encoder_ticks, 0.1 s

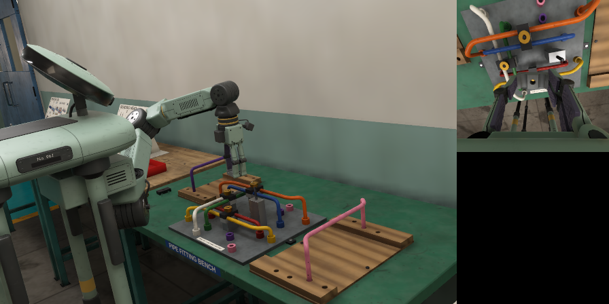R joints -53 118 61 114 52 103 -61, 569 -87 199, -1 1 -100, -19 -98 -1, 55. Torso joints 603. Base. Camera -290 -1213 652, 58 77 -27, 77 -62 -13
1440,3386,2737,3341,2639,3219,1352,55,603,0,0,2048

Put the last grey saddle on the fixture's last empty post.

1542,3387,2765,3297,2662,3217,1225,46,602,0,0,2048
